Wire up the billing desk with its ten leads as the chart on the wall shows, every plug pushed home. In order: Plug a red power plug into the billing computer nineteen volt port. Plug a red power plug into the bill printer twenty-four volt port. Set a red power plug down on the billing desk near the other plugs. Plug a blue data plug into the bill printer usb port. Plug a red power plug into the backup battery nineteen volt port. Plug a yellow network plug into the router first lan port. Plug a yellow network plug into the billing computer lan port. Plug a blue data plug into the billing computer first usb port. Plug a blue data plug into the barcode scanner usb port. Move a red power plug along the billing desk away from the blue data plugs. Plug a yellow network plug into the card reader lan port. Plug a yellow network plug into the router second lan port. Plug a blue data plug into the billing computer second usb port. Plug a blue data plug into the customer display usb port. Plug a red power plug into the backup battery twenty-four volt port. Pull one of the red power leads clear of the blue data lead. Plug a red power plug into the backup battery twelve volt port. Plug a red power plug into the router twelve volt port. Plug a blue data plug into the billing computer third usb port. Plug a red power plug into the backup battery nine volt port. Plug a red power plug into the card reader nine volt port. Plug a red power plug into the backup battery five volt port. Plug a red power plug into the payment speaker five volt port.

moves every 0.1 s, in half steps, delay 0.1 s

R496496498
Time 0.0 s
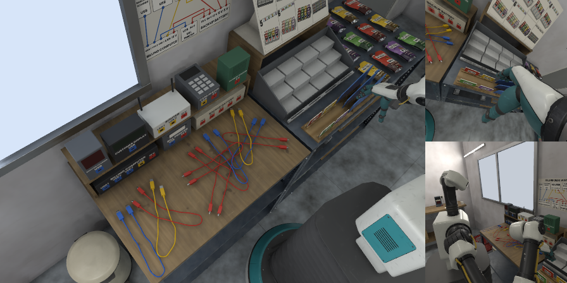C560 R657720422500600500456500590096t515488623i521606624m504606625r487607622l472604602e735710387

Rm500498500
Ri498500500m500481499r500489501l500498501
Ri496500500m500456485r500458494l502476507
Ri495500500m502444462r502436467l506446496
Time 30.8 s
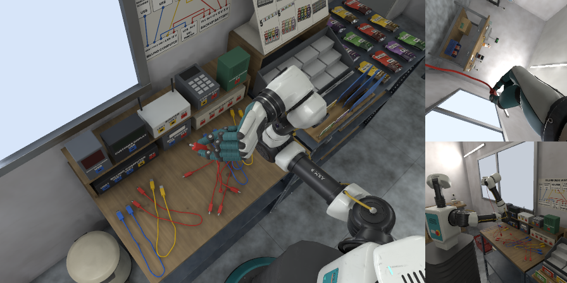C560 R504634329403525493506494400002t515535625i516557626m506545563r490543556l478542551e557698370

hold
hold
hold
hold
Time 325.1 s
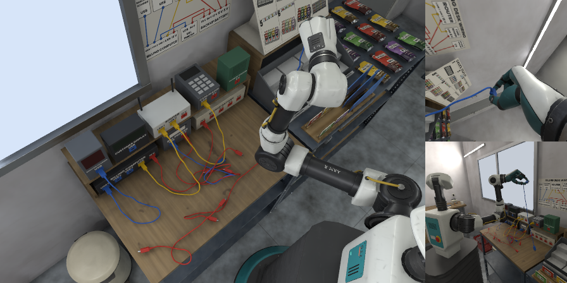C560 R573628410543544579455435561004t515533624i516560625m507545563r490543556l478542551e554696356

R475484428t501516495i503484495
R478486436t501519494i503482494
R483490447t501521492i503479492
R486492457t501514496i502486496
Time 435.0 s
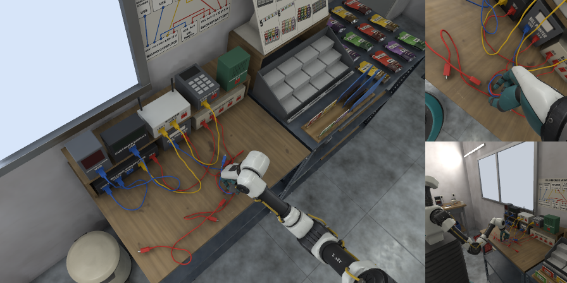C560 R533770361519595476425530559011t515528624i515565625m507544574r490541565l478540559e597749310

R502456498
R506448503
R515444511
R528442521
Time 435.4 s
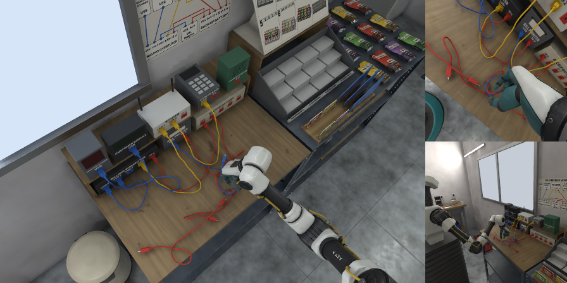C560 R534760362518595476425529559011t515528624i515565625m507543574r490541566l479539560e597745315

R537448529
R541454530
R539460528
R535464527
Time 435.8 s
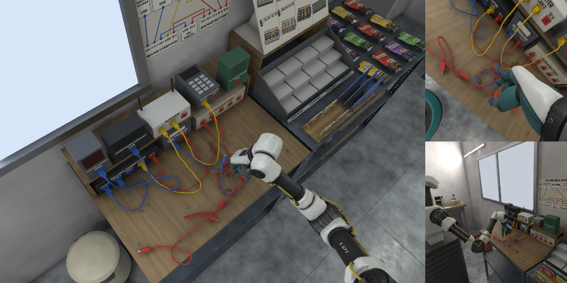C560 R541752368519595476425530559011t515528624i515565625m507543574r490541566l479539560e604739322

R530468523
R524474518
R517480512
R511488507
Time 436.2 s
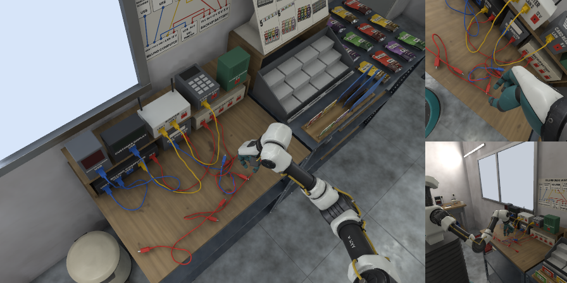C560 R547746373519595476425530559011t515528624i515565625m507543574r490541566l479539560e613730328

R506490503
R504494500
hold
R502496498
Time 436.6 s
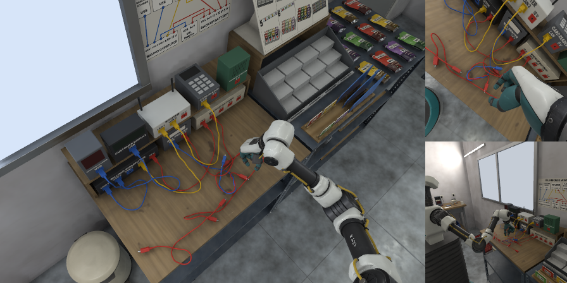C560 R548745374519595476425530559011t515528624i515565625m507543574r490541566l479539560e614729329

hold
hold
hold
R502502498500508502500t500499500i500501500
R502508498500516504500
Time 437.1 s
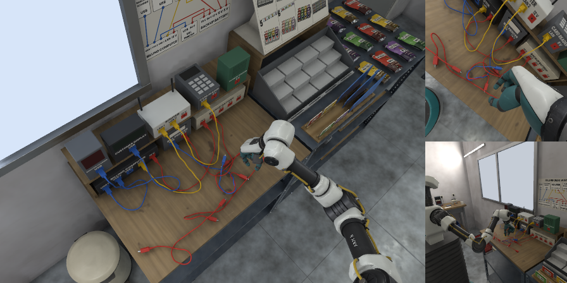C560 R548745374518595476425530559011t515528624i515565625m507543574r490541566l479539560e615728329

R504512498501524506500
R506510497501530508500
R506510497501534510500
R506510497503536510500
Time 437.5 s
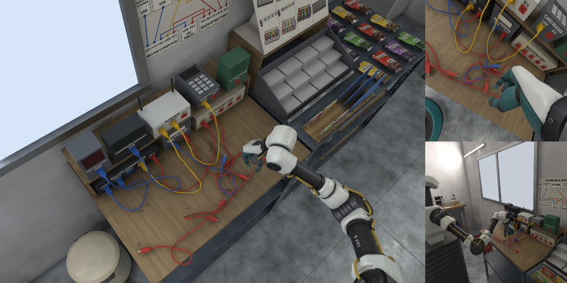C560 R549749374508596473437526574013t515527624i515566625m507543574r490541566l479539560e623727328

R504510498503538510500
R504510498503538510500
R504510498505538510500
R506512497505538510500
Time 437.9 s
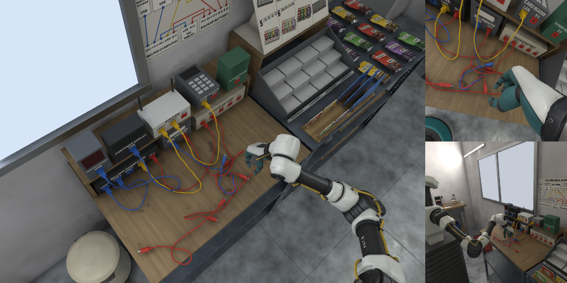C560 R549752374494597475458520588013t515527624i515566625m507543574r490541566l479539560e630726326

R506512497505538510500
R504512498505538510500
R502512496507538509500
R502512496507538507500
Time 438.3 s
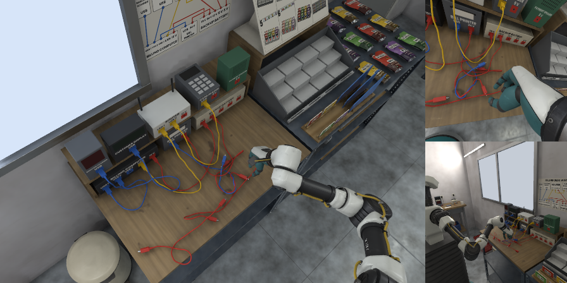C560 R550755375481597482482515597013t515527624i515566625m507543574r490541566l479539560e633728323

R503510494509538507500
R501512494509538507500
R501512494509538505500
R502512496509538505500
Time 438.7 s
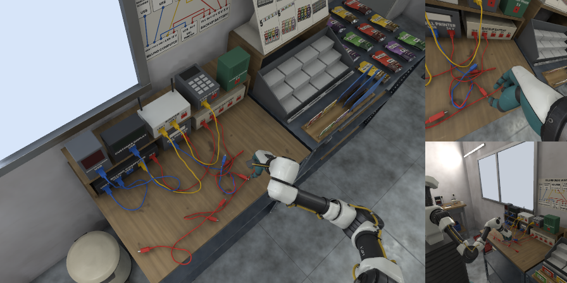C560 R550757374473596492505510599013t515527624i515566625m507543574r490541566l479539560e630736318

R502514496509538505500
R500514496511538505500
R500514496510536503500
R499512494508532503500
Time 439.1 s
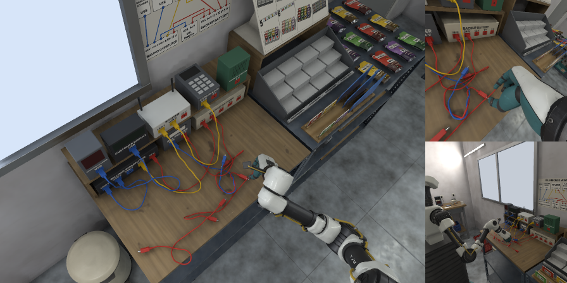C560 R551761374469595508534503594013t515527624i515566625m507543574r490541566l479539560e617750306

R499514494506526501500
R500518496506520501500
R500520496504512500500
R500518498502506500500
